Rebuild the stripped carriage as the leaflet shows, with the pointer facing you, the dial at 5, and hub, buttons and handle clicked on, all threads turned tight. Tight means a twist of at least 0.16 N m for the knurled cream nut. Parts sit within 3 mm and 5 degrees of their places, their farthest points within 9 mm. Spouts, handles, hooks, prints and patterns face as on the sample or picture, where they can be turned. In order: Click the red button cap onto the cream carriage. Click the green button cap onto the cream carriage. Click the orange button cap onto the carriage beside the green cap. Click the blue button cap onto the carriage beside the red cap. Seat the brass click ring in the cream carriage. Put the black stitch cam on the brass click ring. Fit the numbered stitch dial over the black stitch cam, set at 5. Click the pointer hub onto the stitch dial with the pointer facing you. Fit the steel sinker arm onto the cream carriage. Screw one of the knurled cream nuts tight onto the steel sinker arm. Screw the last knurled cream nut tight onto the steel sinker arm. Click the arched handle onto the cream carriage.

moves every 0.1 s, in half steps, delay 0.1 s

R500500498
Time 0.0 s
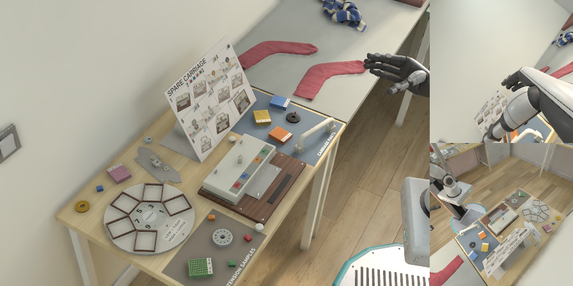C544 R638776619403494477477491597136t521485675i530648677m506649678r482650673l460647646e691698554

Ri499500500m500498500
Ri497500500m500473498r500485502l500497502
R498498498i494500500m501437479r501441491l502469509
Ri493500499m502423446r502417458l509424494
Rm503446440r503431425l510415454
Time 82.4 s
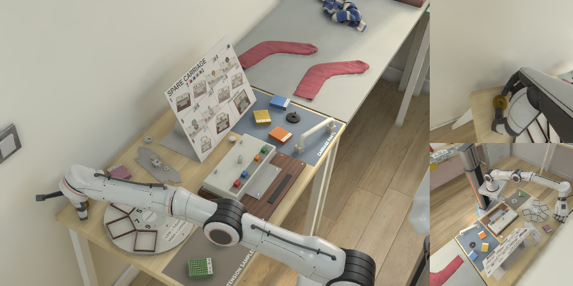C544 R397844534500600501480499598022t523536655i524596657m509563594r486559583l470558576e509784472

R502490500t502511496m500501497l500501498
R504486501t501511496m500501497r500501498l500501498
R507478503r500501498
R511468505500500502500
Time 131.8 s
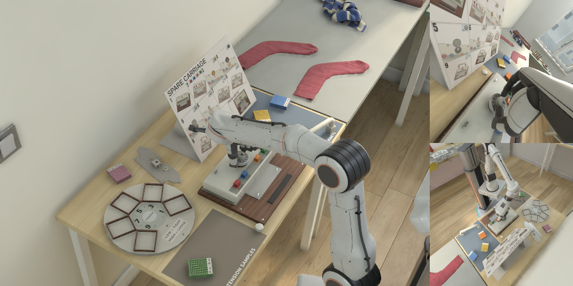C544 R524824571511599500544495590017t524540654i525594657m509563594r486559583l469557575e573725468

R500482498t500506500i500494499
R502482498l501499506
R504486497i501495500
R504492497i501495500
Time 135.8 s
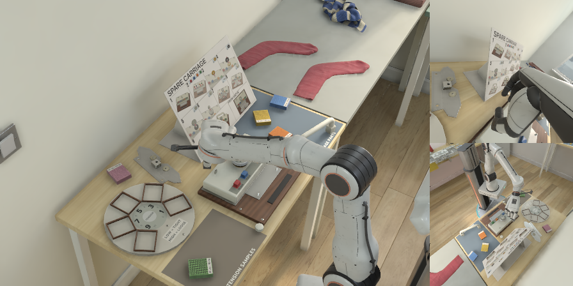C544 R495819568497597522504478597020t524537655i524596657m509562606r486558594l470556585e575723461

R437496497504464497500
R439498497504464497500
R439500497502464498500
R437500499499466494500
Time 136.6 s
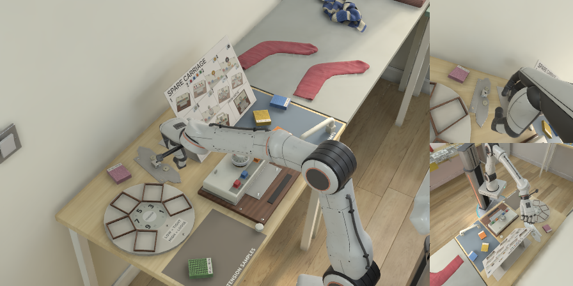C544 R465821568499599516450485585020t524537655i524596657m509562606r486558594l470556585e563728471

R447534526490470489500
R458540530493476491500
R470538529493480495500
R481530523496488499500
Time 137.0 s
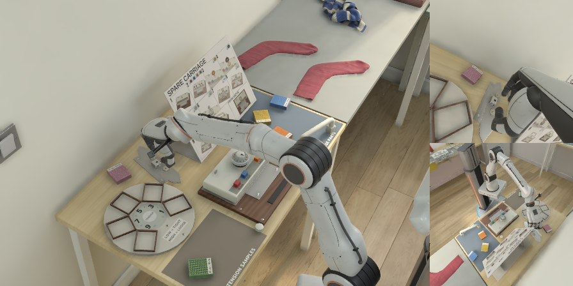C544 R455830574506599510434496575020t524537655i524596657m509562606r486558594l470556585e553736481

R490518516498494500500
R497508508
hold
R502498500
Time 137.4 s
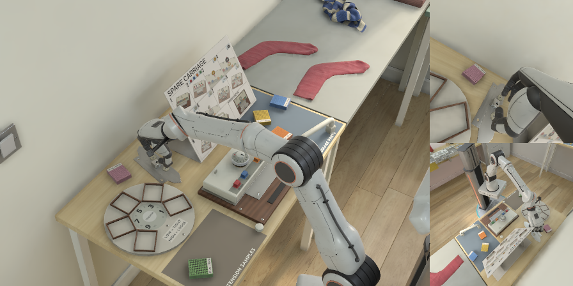C544 R454832576506599509432498573020t524537655i524596657m509562606r486558594l470556585e551739484

hold
hold
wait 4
R495506505
R489514510
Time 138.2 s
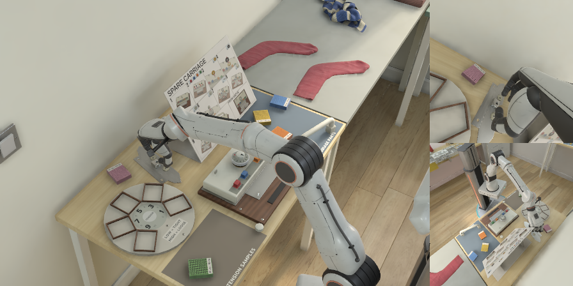C544 R454833577505599509432497573020t524537655i524596657m509562606r486558594l470556585e550739484

R491530507
R496538503500498500500
R500538500
R502534500500500500500
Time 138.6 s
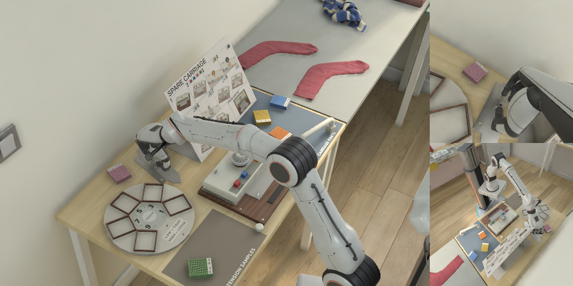C544 R452840578506599509431498572020t524537655i524596657m509562606r486558594l470556585e548742486

R502526500
R502516498
hold
R502500498
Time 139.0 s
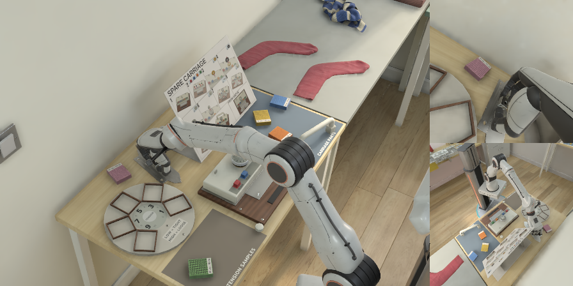C544 R452845578506599509431498573020t524537655i524596657m509562606r486558594l470556585e547743488

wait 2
Rt501508500i501494500
Rt500514500i501489500
Ri501488500
Rt500498499i500501499
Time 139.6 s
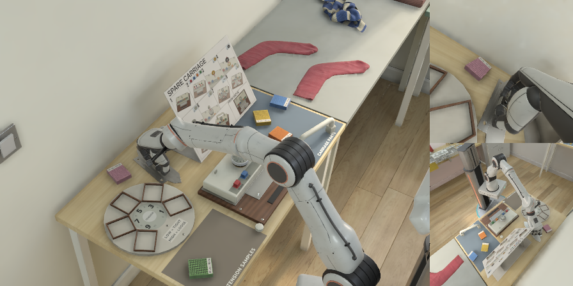C544 R452845578506599509431498573009t524545655i525589657m509562605r486558594l470556585e547743488

Rt501501497i501497497m500500496r500500497l500500497
Rt501506495i501493495m500499495r500500496
Rt501508496m500500495r500500496l501500496
R502498500t501510497i501491497m500500495r500500496l501501496
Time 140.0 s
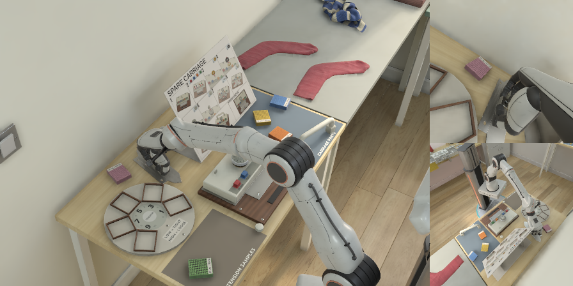C544 R452845578506599509431498573008t525545653i525588655m509561601r486557590l470556582e547743488

Rm500500495r500500496
Rm500500496r499500496l501501497
Ri502491497m500500496r499501496l500501497
R502494498m500500496r500501496l500501497
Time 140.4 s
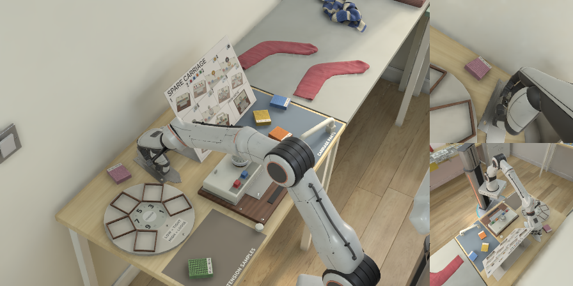C544 R452845578506599509431498573008t525546654i525588655m509561595r486558585l470557577e547743488

R502488498m500500496r500501496l500501497
R501478496m500501497r500501497l500501497
R501468494t501511496i501490496m500502498
R502458486502504502500m500502498r499502498l500501498
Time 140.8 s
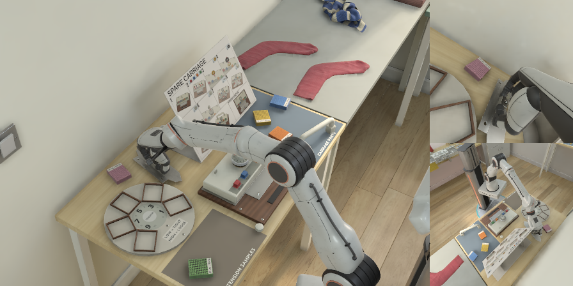C544 R452843578506599509431498573008t525546654i526588656m509562591r486559581l469559574e547743487

R504448471502508502500
R506440457502512502500
R509434448502516502500
R516432441503520504500
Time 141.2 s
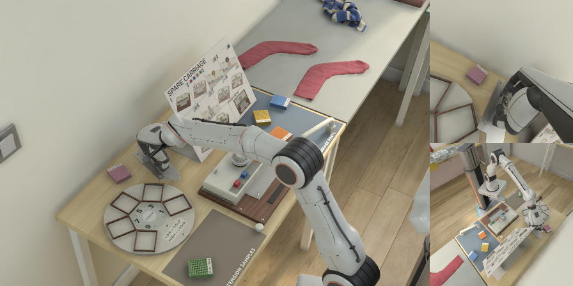C544 R453830569505599510438495578009t525546654i525588656m509564589r485560580l469559572e552736479

R530436443503522506500
R547446451505524507500
R564456456505526509500
R578468465508528511500
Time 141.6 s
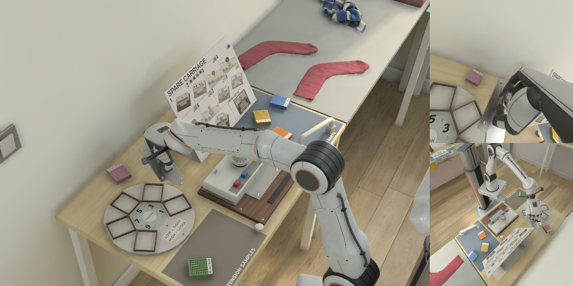C544 R462819559500599514453488588009t525546654i525588656m509564589r485560580l469559572e563727467

R585476472508528511500
R588484477505530509500
R589488483503530508500
R587492487499530504500
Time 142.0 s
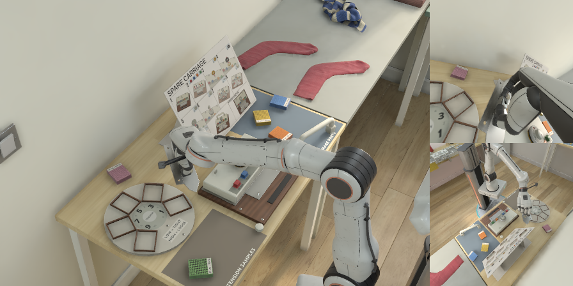C544 R478815554494598519472480594009t525546654i525588656m509564589r485560580l469559572e574723459

R589494489496532503500
R590496491496532501500
R590498493496532499500
R590500495496532499500
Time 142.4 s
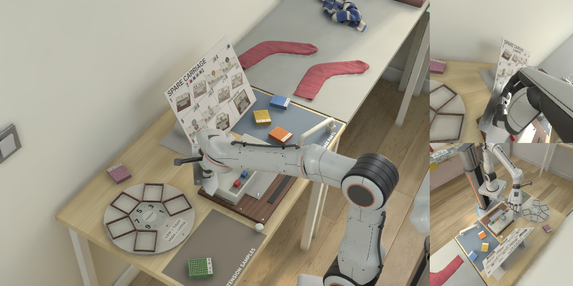C544 R496814552495598519495481598009t525546654i525588656m509564589r485560580l469559572e584721453

R590500495496532501500
R588502495496530499500
R586504496493530497500
R589508499491530493500
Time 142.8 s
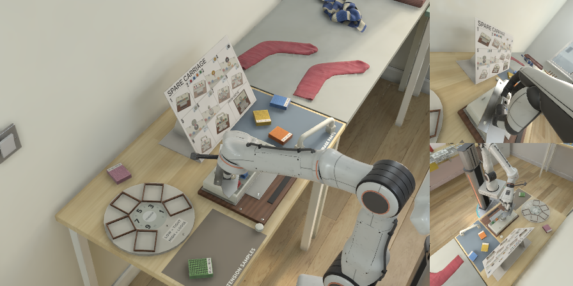C544 R515815550498599517517484597009t524546654i525588656m509564589r485560580l469559572e592721447

R587512502489528492500
R583518502487526492500
R584526506487526492500
R574536510487522492500
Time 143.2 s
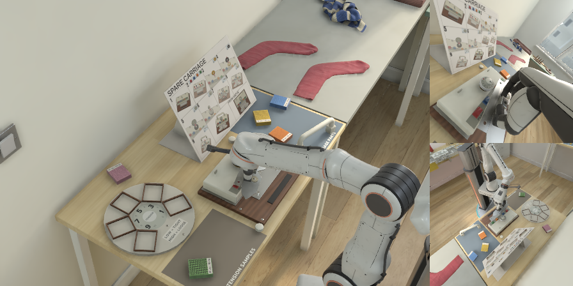C544 R536819550504600507539492592009t524546654i525588656m509564589r485560580l469559572e594721445

R567546515489520492500
R555550516491518491500
R542548514493514493500
R530536510495508497500
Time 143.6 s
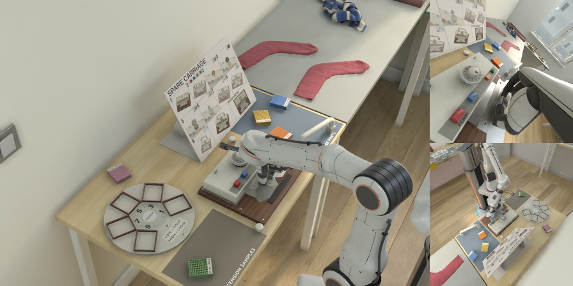C544 R547829553509600499549496587009t525546654i525588656m509564589r485560580l469559572e590721449

R521524507498506498500
R513510504498504498500
R504502501
hold
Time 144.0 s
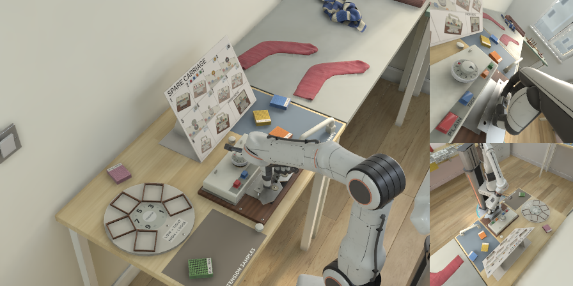C544 R551834554510599496552498585009t525546654i525588656m509564589r485560580l469559572e587721453

hold
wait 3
R500500498
R499504496500500498500
R497506496500502498500
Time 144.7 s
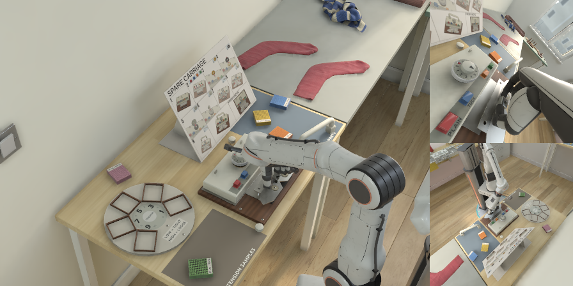C544 R551834554510599496552498585009t525546654i525588656m509564589r485560580l469559572e587721453

R498508498500502498500
R500508500
R500508500
R500506500
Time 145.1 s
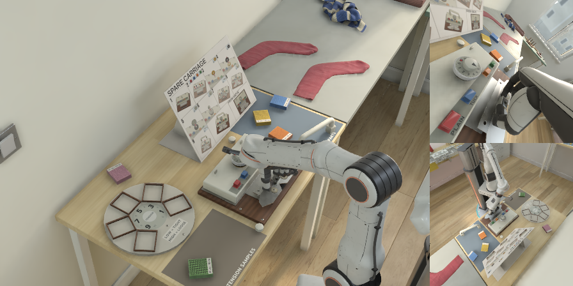C544 R551836553511599496553497585009t525546654i525588656m509564589r485560580l469559572e586721454

R500506500
R502508500
R500508500
R500508498
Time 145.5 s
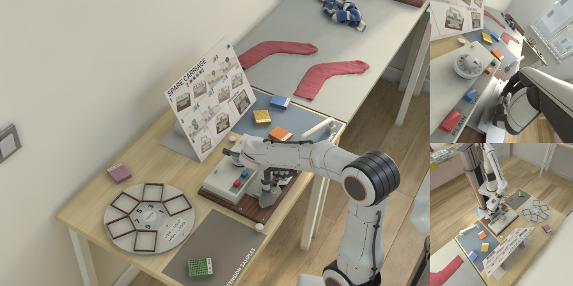C544 R551838554511599496553497585009t525546654i525588656m509564589r485560580l469559572e585722455

R500506498
R500504500
R500502500
hold
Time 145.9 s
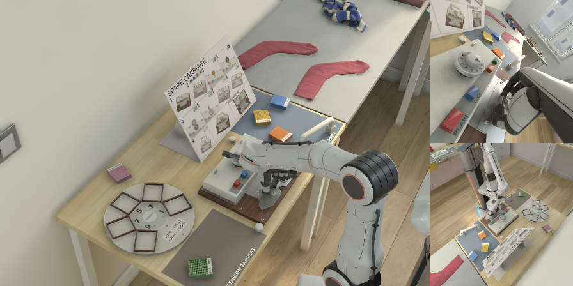C544 R551840554511599496553497585009t525546654i525588656m509564589r485560580l469559572e584722456

hold
Rt501505498i501494498
R500500500t501500500i500499500
Rt500499500i500501500
Rt500499500i500502500
Rt500498500i500502500
Rt500498500i500502500
Rt500498500
R502496498t500498500i500502500
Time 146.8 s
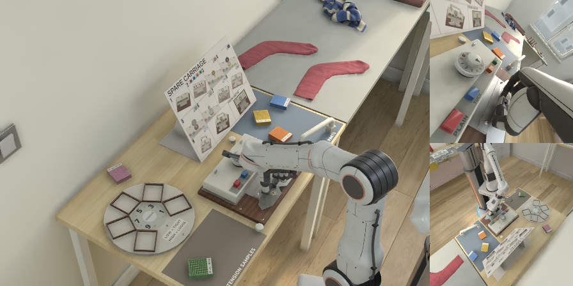C544 R551840554511599496553497585013t525543654i525590656m509564589r485560580l469559572e584722456

R502482498i499502500
R500466500i500501500m500499504r500499502l500499502
R498458500m500498509r501496505l501496504
R500462498m500498511r501498508l500499506
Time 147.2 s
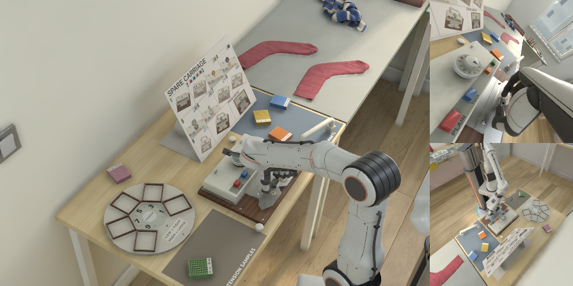C544 R551835554511599496553497585015t525541654i525593656m509563592r486559581l468559573e586721453

R500478498m500500509l500499504
R500492500m500500507r500500504l501499508
Rr499500503
Rr499500503l501499504
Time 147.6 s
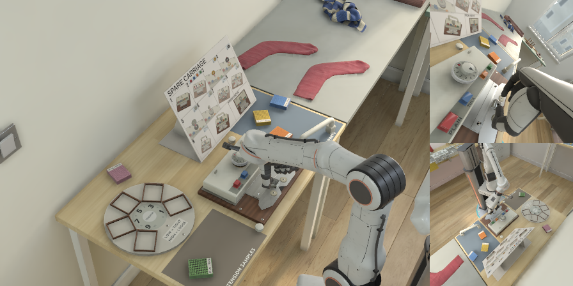C544 R551831553511599496553497585015t524541654i525593656m509562604r486557588l469556582e587721452

Ri499500501r500500503
Rt500496505i499506508m500500506
Rt500482518i499522519m499502528r500501502
Rt500461522i502541520m497531559r500500502l500500501
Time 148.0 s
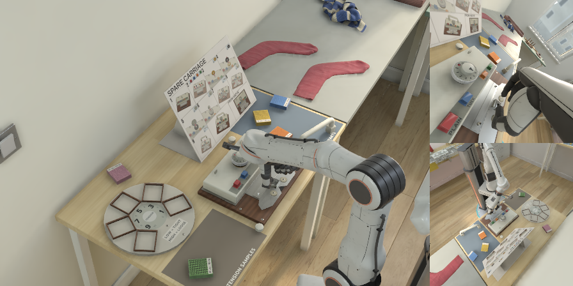C544 R551831554511599496553497585017t524540656i524595659m509561606r486557592l470555584e587721452

Rt501454514i505545510m499577563
Rt498465503i508526502m501574540
Rt497483498i508508500m503553511l501500500
Rt497493498i505504499m502522500
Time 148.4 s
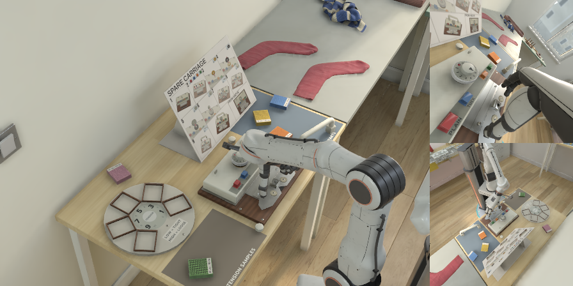C544 R551831554511599496553497585129t524489676i530645678m508635679r486557594l469555585e587721452

hold
hold
Rt500499500
Ri500501500
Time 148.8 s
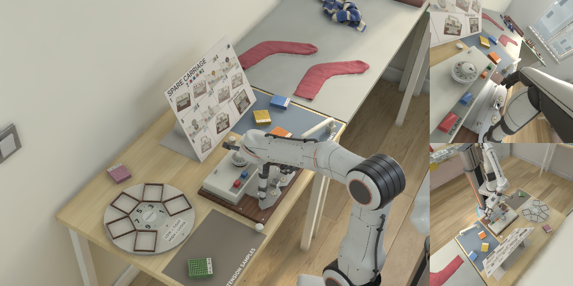C544 R551831554511599496553497585136t521484675i533648677m509649678r486557594l470555585e587721452

hold
hold
hold
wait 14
R496496488501514504500t500507501i500494501m500497500
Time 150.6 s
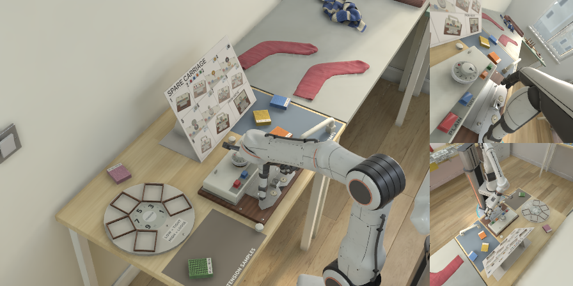C544 R551831554511599496553497585136t522484675i533649677m509649678r486557594l470555585e587721452

R491492479501528506500t500513501i500488501m500492500
R489488477501532508500t500516501i500486501m500488500
R489486477499530508500t500513500i500488500m500488500
R491482479499528506500t500513500i500489500m500488500
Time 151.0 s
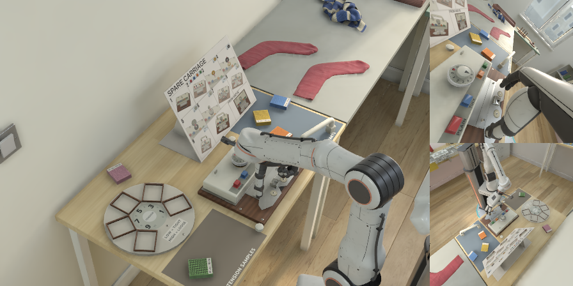C544 R549829550505600496568499573116t522499677i533635678m509639678r486557594l470555585e587721453

R493482479499526504500t499514500i500489500m500488500
R491480479499524504500t500515500i500488500m500488500
R491480479499522504500t500512500i500489500m500488500
R491478481499520504500t500510500i500489500m500488500
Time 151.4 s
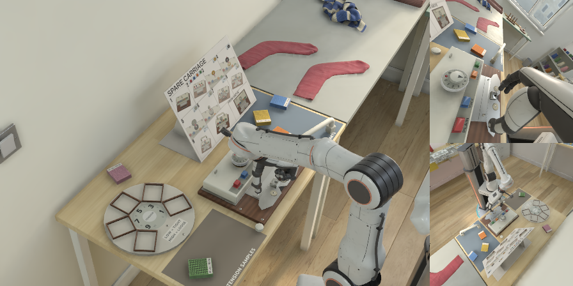C544 R547825545501600495581502559083t521517677i533620678m509623678r486557594l470555585e586721453

R493478481499520504500t500509500i500488500m500488500
R493478481500522502500t500508500i500488500m500488500
R493480481500522502500t500508500i500488500m500488500
R491482479498520502500t500508500i500488500m500488500
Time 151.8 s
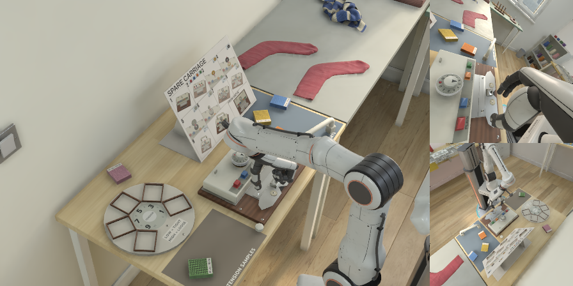C544 R545820541497600497590504543054t521529677i533603678m509606678r486557594l470555585e586721453

R491480479498520502500t500509500i500494500m500488500
R493480479498520500500t500508500i500494500m500494500
R493482479500520500500t500503500m500496500
R491486477500522502500t500499500i500499500
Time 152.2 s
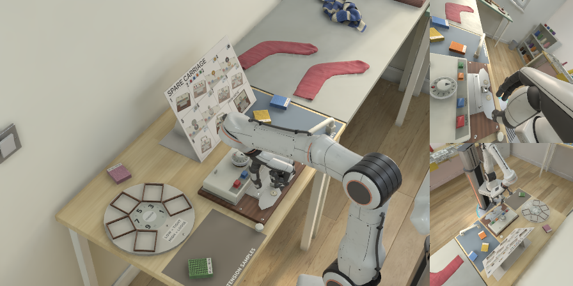C544 R543816536496600497596505528035t521538677i533594678m509595678r486557594l470555585e585721453

R490486475498524502500t500505499i500497499m500495499r500500499l500500499
R490488475498524500500t500502500i501500500m500499500r499500500l500500501
R490490473500522500500t500504499i500498499m500498499l500500499
R490494473500522500500t500499500i500501500m500502500r500500501l500500501
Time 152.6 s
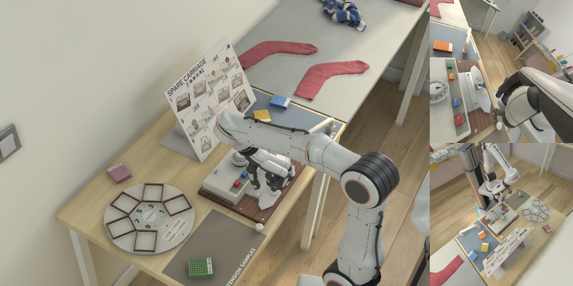C544 R541813531494600499599506513031t522540676i534593678m509592678r486557593l470555585e585722454

R490498471498524498500
R490504471498522498500
R490508473498522498500l501500500
R492510475500520498500
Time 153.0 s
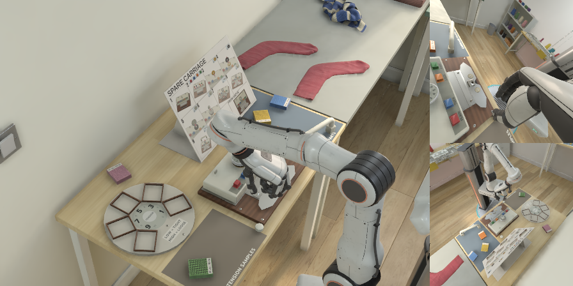C544 R538814525495600500600505493032t521540676i534593678m509594678r486557594l470555585e582722456

R493512477500518498500
R492516475498518498500
R493518477498516498500
R493520479500514498500
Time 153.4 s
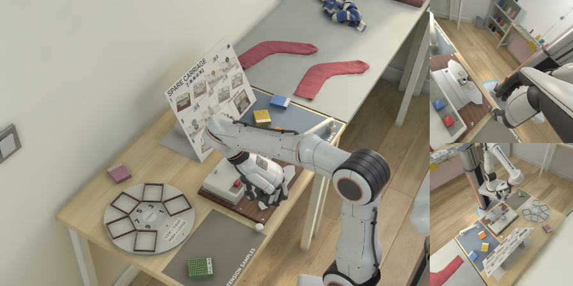C544 R536817520497600500598503480032t521540676i534593678m509594678r486557594l470555585e580722457

R493520481500514498500
R493522483498514498500
R495524482498512498500
R496524484500510500500
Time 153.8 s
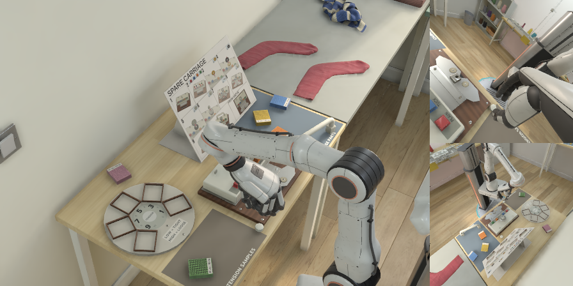C544 R535822516499600500595501470032t521540676i534593678m509594678r486557594l470555585e577723459

R496522484500510500500
R496520486498510498500
R497516490498506498500
R497508494500504500500
